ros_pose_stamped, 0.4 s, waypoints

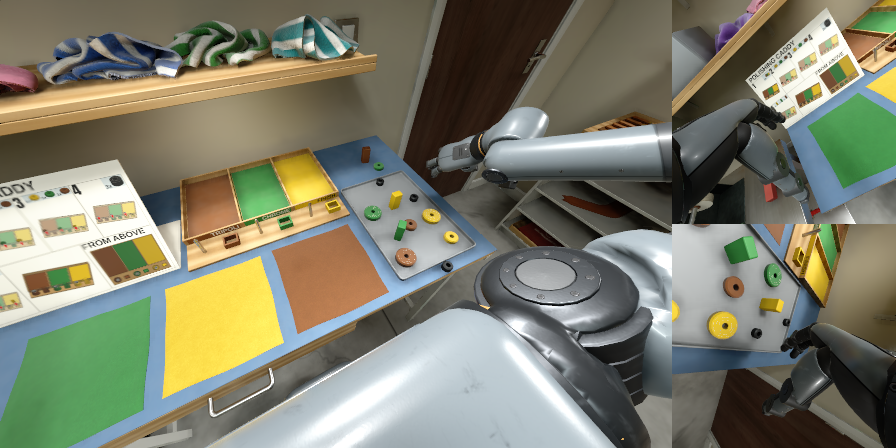R 437 -559 987, 30 -64 -70, 67 67 -33, 80, tips 17 -2 124, 28 95 125, 6 95 125, -13 40 67. L 321 566 1106, 1 0 -100, -100 1 -1, 96, tips 17 13 122, 29 -106 123, 6 -107 125, -18 -107 121. Base. Head -26 52. Camera 118 -33 1392, 56 -27 -78, -44 -90 0
right_pose: {position: {x: 0.4375, y: -0.5587, z: 0.9874}, orientation: {x: 0.298, y: 0.874, z: -0.279, w: 0.265}}
right_gripper: {position: 0.0801}
right_thumb: {thumb_x: 0.0169, thumb_y: -0.0016, thumb_z: 0.1238}
right_index: {index_x: 0.0280, index_y: 0.0952, index_z: 0.1250}
right_middle: {middle_x: 0.0056, middle_y: 0.0948, middle_z: 0.1246}
right_ring: {ring_x: -0.0131, ring_y: 0.0404, ring_z: 0.0668}
left_pose: {position: {x: 0.3205, y: 0.5664, z: 1.1058}, orientation: {x: -0.704, y: 0.710, z: -0.003, w: 0.001}}
left_gripper: {position: 0.0960}
left_thumb: {thumb_x: 0.0169, thumb_y: 0.0127, thumb_z: 0.1219}
left_index: {index_x: 0.0291, index_y: -0.1060, index_z: 0.1235}
left_middle: {middle_x: 0.0056, middle_y: -0.1070, middle_z: 0.1246}
left_ring: {ring_x: -0.0180, ring_y: -0.1070, ring_z: 0.1210}
base: {forward: 0.0000, left: 0.0000, turn_left: 0.000}
head: {pan: -0.452, tilt: 0.902}

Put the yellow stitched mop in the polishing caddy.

right_pose: {position: {x: 0.4155, y: -0.5498, z: 0.9616}, orientation: {x: 0.468, y: 0.855, z: -0.168, w: 0.145}}
right_gripper: {position: 0.0800}
right_thumb: {thumb_x: 0.0169, thumb_y: -0.0024, thumb_z: 0.1235}
right_index: {index_x: 0.0282, index_y: 0.0952, index_z: 0.1250}
right_middle: {middle_x: 0.0056, middle_y: 0.0957, middle_z: 0.1246}
right_ring: {ring_x: -0.0131, ring_y: 0.0402, ring_z: 0.0668}
left_pose: {position: {x: 0.3212, y: 0.5657, z: 1.1057}, orientation: {x: -0.707, y: 0.707, z: 0.000, w: 0.000}}
head: {pan: -0.449, tilt: 0.901}
